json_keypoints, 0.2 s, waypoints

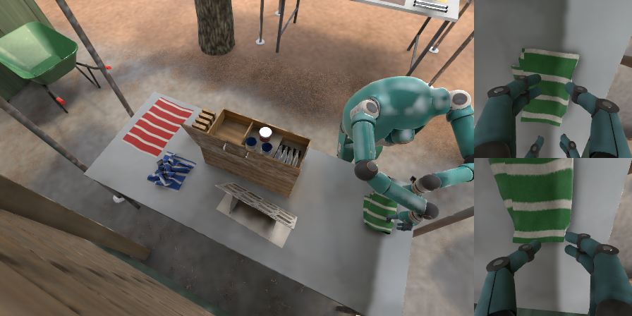R 565 -147 101, -4 -9 -100, 53 84 -9, 37, tips 0 -28 145, 12 26 146, -12 26 147. L 438 -73 101, -6 -10 -99, 53 84 -11, 37, tips 0 27 145, 12 -26 147, -12 -26 147. Base. Camera 792 -937 1382, -49 3 -87, 13 99 -3
{"right": {"points": [568.9, -136.1, 220.8, 549.6, -170.5, 104.0, 579.8, -122.9, 98.6], "thumb": [0.0, -27.5, 145.2], "index": [11.5, 26.1, 146.4], "middle": [-11.5, 26.4, 146.6]}, "left": {"points": [444.9, -61.3, 220.1, 453.3, -49.6, 97.6, 423.3, -97.1, 104.1], "thumb": [0.0, 27.3, 145.4], "index": [11.5, -26.4, 146.9], "middle": [-11.5, -26.3, 146.6]}, "base": [0.0, 0.0, 0.000]}

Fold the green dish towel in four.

{"right": {"points": [559.4, -152.2, 230.2, 544.9, -176.5, 110.3, 575.1, -128.7, 110.2], "thumb": [0.0, -28.3, 145.0], "index": [11.5, 26.2, 146.4]}, "left": {"points": [435.3, -76.5, 229.8, 449.8, -55.2, 109.2, 419.6, -103.1, 110.4], "thumb": [0.0, 27.4, 145.3], "index": [11.5, -27.3, 147.0], "middle": [-11.5, -27.2, 146.7]}}
